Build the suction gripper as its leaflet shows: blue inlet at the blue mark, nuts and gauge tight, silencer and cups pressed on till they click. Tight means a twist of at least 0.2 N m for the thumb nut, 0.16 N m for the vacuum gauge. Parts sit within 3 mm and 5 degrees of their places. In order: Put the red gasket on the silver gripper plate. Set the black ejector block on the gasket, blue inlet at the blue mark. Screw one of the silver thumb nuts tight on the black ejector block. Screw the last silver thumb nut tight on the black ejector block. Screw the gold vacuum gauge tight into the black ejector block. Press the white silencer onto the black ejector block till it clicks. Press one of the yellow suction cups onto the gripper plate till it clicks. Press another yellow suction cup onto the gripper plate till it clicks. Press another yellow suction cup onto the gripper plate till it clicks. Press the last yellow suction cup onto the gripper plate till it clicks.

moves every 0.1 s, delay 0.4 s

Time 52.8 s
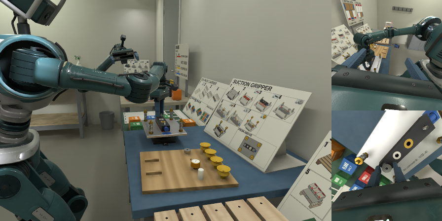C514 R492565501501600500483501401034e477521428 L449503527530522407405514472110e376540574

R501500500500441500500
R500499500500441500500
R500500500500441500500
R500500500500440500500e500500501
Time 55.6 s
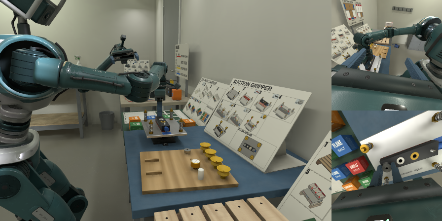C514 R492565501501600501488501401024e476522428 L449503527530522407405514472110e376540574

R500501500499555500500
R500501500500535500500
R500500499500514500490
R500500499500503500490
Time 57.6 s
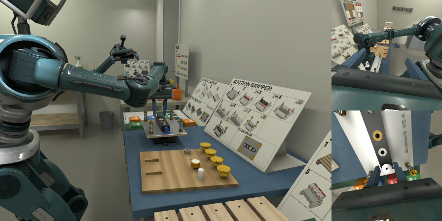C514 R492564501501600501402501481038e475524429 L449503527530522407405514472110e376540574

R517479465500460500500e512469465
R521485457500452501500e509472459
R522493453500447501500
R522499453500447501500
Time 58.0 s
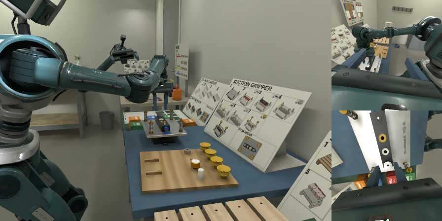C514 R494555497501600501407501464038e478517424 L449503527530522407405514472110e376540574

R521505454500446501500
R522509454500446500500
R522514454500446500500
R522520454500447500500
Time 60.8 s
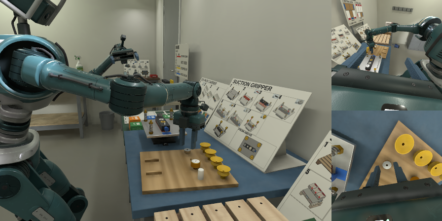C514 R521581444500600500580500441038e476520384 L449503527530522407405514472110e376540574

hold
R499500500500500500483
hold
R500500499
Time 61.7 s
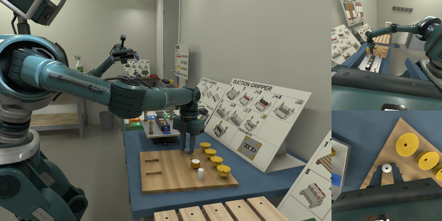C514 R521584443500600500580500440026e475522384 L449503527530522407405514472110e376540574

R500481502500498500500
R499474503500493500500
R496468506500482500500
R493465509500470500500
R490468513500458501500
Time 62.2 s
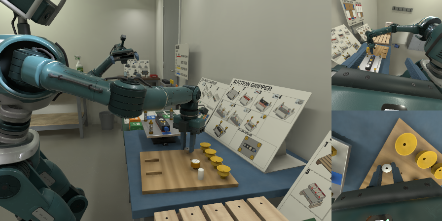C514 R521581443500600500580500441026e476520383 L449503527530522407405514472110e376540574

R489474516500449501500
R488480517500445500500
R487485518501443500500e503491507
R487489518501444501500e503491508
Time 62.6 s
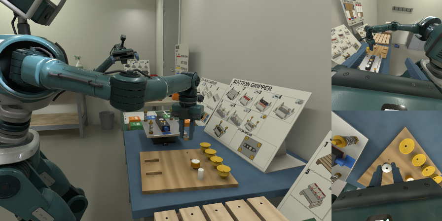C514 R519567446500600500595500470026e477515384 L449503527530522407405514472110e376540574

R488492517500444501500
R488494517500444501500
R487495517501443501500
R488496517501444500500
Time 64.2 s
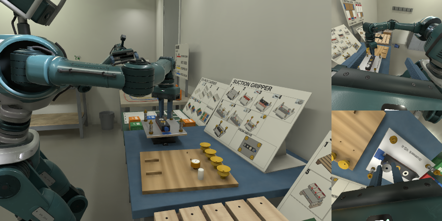C514 R499559472500600500411500546026e480511399 L449503527530522407405514472110e376540574

hold
R500501500
R500503499500500499500
R500505499
R500507499
R500508500
R500508500
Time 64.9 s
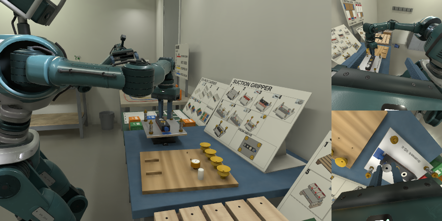C514 R499560472500600500411500545026e480511399 L449503527530522407405514472110e376540574

R500506500
R500503500500504500500
R500501500500524499500
R500501500500547499500
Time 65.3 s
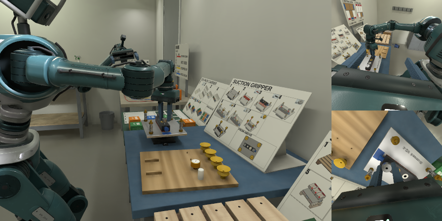C514 R499563472501600500411501545026e480513399 L449503527530522407405514472110e376540574

R500501500500558500500
R500501500499560500500
R500501500499560500500
R500501500500561500500
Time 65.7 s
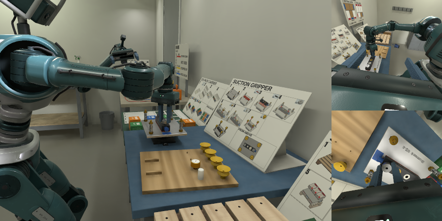C514 R499564472501600500424501565026e480513399 L449503527530522407405514472110e376540574

R500501500500560500500
R500501501499560500500
R500501501499561500500e500501502
R500501501500561500500
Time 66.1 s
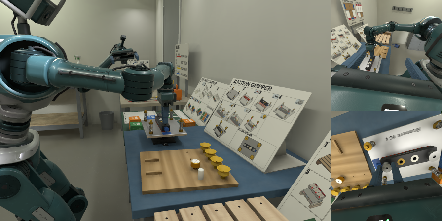C514 R499564472501600500502500600026e480515399 L449503527530522407405514472110e376540574

R500501500500560500500
R501501500500561500500
R501501500499561500500
R501501500499560499500
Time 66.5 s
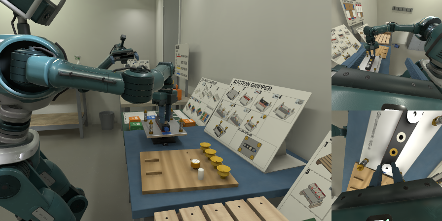C514 R499564472500600500579500561026e480516400 L449503527530522407405514472110e376540574

R501501500500560499500
R501501500500560499500
R501501500500561499500
R501501500500561500500
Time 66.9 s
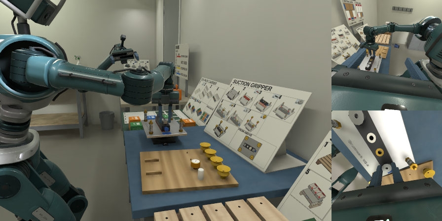C514 R499564472500600500597500477026e480517400 L449503527530522407405514472110e376540574

R501501500499561500500
R500501500499560500500
R500501500499561499500
R500501500499560499500
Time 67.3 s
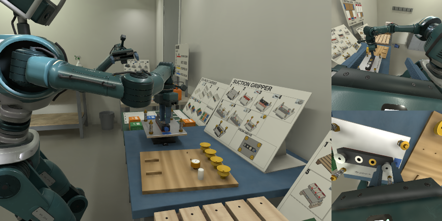C514 R499564472500600501543501410026e479519400 L449503527530522407405514472110e376540574

R500501500500560500500
R500501500500560500500
R500501500500561500500
R500501500500557500500
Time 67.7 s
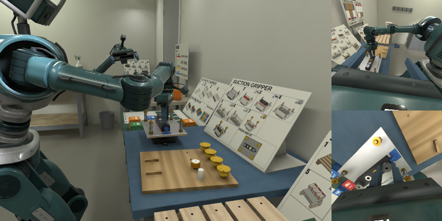C514 R499564472501600501447501415026e479522400 L449503527530522407405514472110e376540574

R500501500500536500500
hold
hold
hold
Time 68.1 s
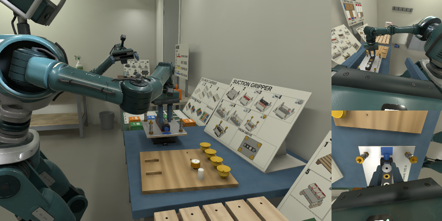C514 R499564472501600501403501477026e478524400 L449503527530522407405514472110e376540574

R500501500500500500514
R500501500500500500508
hold
hold
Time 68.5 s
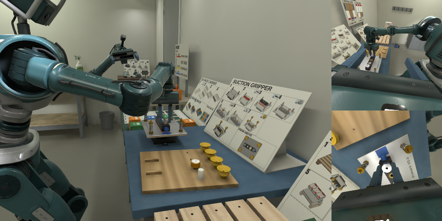C514 R499564472501600501400501498026e478524400 L449503527530522407405514472110e376540574

R500499500500487500500
R500499501500465500500
R500499501500449500500
R501500500500443500500
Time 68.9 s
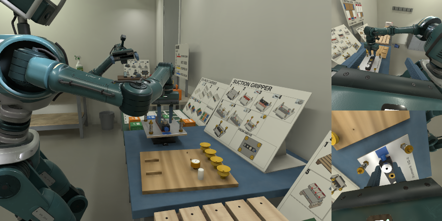C514 R499565472501600501400501498034e478525400 L449503527530522407405514472110e376540574

R500500500500443500500
R500500500500443500500
R500499500500442500500
R500500500500443500500
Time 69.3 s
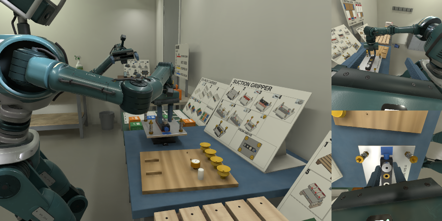C514 R499564472501600501422501438034e479523400 L449503527530522407405514472110e376540574

R500500500500442501500
R500500500500443501500
R500500500501443500500
R500500500501442500500
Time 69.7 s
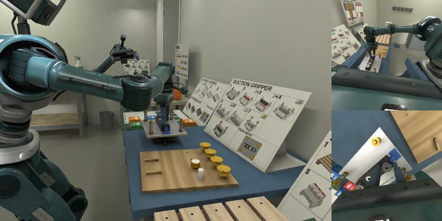C514 R499564472500600500505500400034e479520400 L449503527530522407405514472110e376540574

R500500500500443500500
R500500500500443500500
R500500500500442500500
R500500499500443501500
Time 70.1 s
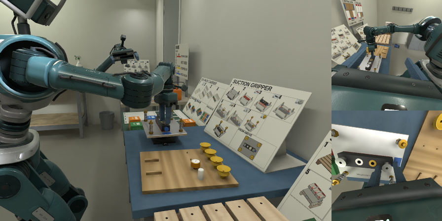C514 R499564472500600500571500430034e479519400 L449503527530522407405514472110e376540574

R500500500500443501500
R501500500500443500500
R500500500500443500500
R500500500500442500500
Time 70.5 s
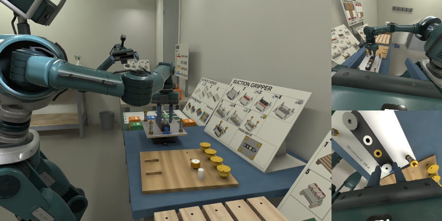C514 R499564472500600500600500507034e480517400 L449503527530522407405514472110e376540574

R500500500500443501500
R500500500500443501500
R500500500500443500500
R500500500500443500500
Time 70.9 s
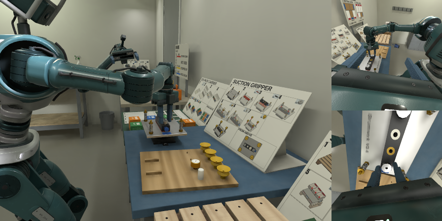C514 R499564472501600499561500579034e480516400 L449503527530522407405514472110e376540574

R500500500500443501500
R500500500500443501500
R500500500500456500486
R500500500500477500500
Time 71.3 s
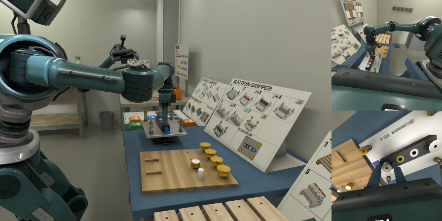C514 R499564472501600499481501598034e480514399 L449503527530522407405514472110e376540574

hold
hold
R500500500500513500500
R500500500500536500492
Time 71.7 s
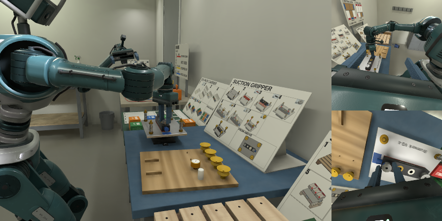C514 R499564472501600500428501569027e480514399 L449503527530522407405514472110e376540574

R500500500500552500500e500499500
R500500500500557500500
R500500500500557500500
R500500500500557499500
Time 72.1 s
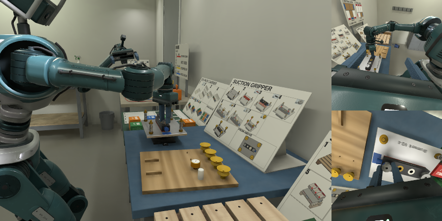C514 R499564472501600500445501584026e480514399 L449503527530522407405514472110e376540574

R500500500500558499500
R500500500500558500500
R500500500500557500500
R500500500500557499500
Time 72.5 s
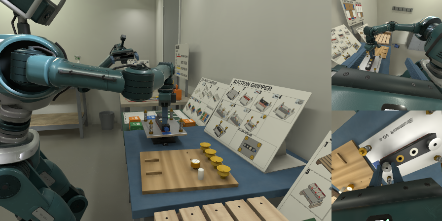C514 R499564472501600499526500597026e480514400 L449503527530522407405514472110e376540574

R500500500500557499500
R500500501500557500500
R500500501500557500500
R500500501500558499500
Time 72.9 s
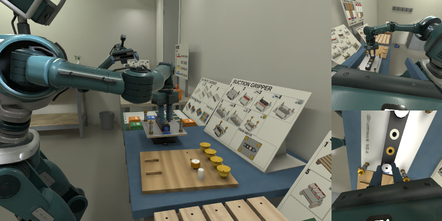C514 R499564472500600500589500545026e480516400 L449503527530522407405514472110e376540574

R500500500499557499500
R500500500500558500500
R501500500500557500500
R501500500499557499500
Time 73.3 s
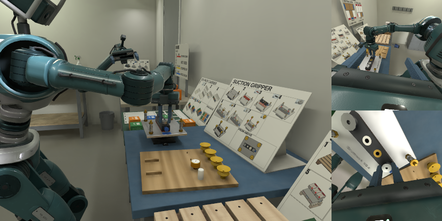C514 R499564472500600500593500463026e480518400 L449503527530522407405514472110e376540574

R501500501499557499500
R501500500500558499500
R501500500500558499500
R501500500500558500500
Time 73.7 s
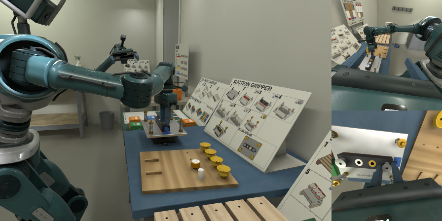C514 R499564472500600500534501406026e479519400 L449503527530522407405514472110e376540574

R501500500500558500500
R500500500499557500500
R500500500499558499500e500501501
R500500500500557500500
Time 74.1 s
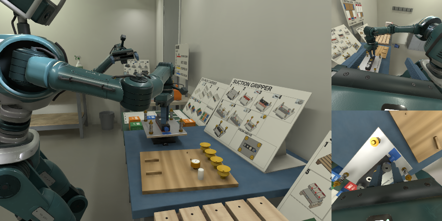C514 R499564472500600501452501412026e479522400 L449503527530522407405514472110e376540574

R500500500500545500500
R500500500500522500500
hold
hold
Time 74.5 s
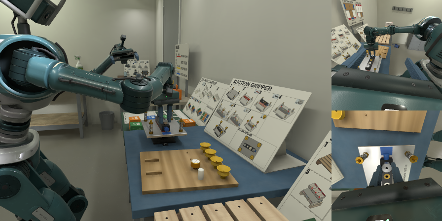C514 R499564472501600501402501478026e479523400 L449503527530522407405514472110e376540574

R500500500500500500514
R500500500500500500508
hold
hold
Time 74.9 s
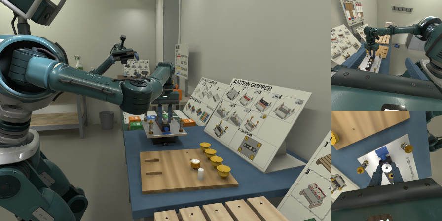C514 R499564472501600501400501498026e479523401 L449503527530522407405514472110e376540574

R500500500500496500500
R500500500500476500500
R500500500500455500500
R500500500500445500500
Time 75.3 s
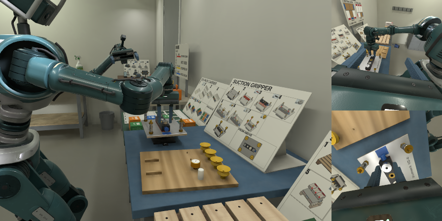C514 R499564472501600500400501498034e479523401 L449503527530522407405514472110e376540574

R500500500500443500500
R501500500500443500500
R500500500500443501500
R500500500500443501500
